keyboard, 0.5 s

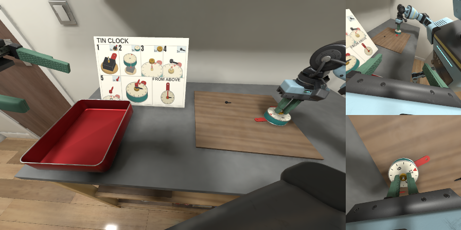R 444 319 343, 1 100 1, -98 0 21, 19. L -223 100 180, 91 41 11, 11 2 -99, 110. Base. Camera 1241, 0 71 70, 100 0 0

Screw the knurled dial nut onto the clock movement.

R> e56 j1 x19
